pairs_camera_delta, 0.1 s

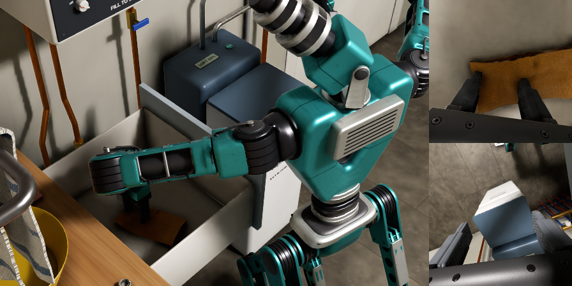R 258 -277 1723, -1 71 71, -84 38 -38, 94. L -215 191 1766, 5 74 67, 74 43 -52, 56. Camera 2041, 0 -71 -71

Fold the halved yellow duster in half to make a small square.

R: position x=+0 y=+0 z=+0 | L: position x=+0 y=-6 z=-8 rotation rx=-0.3 ry=+0.1 rz=-0.1
